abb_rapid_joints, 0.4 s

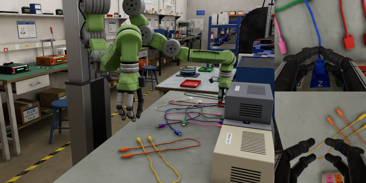R joints 41 -22 67 72 69 -158 -63, 359 -441 191, 0 0 -100, 0 100 0, 19, tips 19 -17 146, 18 17 147, -18 17 147, -18 -17 147. L joints 12 21 31 34 33 -104 -73, 586 297 50, 0 -1 -100, 6 100 -1, 0, tips 19 2 146, 18 -8 146, -18 -16 146, -18 15 145. Torso joints 803. Base. Camera 721 -1175 487, -40 88 -25, 91 41 -2
T_ROB_R: MoveAbsJ [41.2,-22.1,66.6,71.9,68.6,-157.6,-62.8], vmax, fine, tool0;
T_ROB_R: g_MoveTo 18.5;
T_ROB_R: Set_thumb [18.8,-17.3,146.4];
T_ROB_R: Set_index [18.4,17.2,146.6];
T_ROB_R: Set_middle [-18.4,17.1,146.8];
T_ROB_R: Set_ring [-18.4,-17.1,146.5];
T_ROB_L: MoveAbsJ [11.5,21.0,30.9,34.3,33.5,-104.2,-72.5], vmax, fine, tool0;
T_ROB_L: g_MoveTo 0.0;
T_ROB_L: Set_thumb [19.0,1.5,146.4];
T_ROB_L: Set_index [18.4,-7.5,146.4];
T_ROB_L: Set_middle [-18.4,-15.9,145.7];
T_ROB_L: Set_ring [-18.4,15.2,145.4];
Set_torso [803.3];
Set_base [0.0,0.0,0.0];

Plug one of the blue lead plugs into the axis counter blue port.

T_ROB_R: MoveAbsJ [41.0,-21.7,66.4,71.6,68.4,-157.5,-62.7], vmax, fine, tool0;
T_ROB_R: g_MoveTo 18.4;
T_ROB_R: Set_thumb [18.8,-16.8,146.4];
T_ROB_R: Set_index [18.4,16.8,146.5];
T_ROB_R: Set_middle [-18.4,17.4,146.9];
T_ROB_R: Set_ring [-18.4,-17.4,146.6];
T_ROB_L: MoveAbsJ [11.3,23.3,29.3,33.0,32.9,-102.9,-72.9], vmax, fine, tool0;
T_ROB_L: Set_thumb [18.8,-29.6,123.8];
T_ROB_L: Set_index [18.4,35.0,114.3];
T_ROB_L: Set_middle [-18.4,26.4,118.1];
T_ROB_L: Set_ring [-18.4,-26.4,117.9];
Set_base [0.1,0.0,0.0];
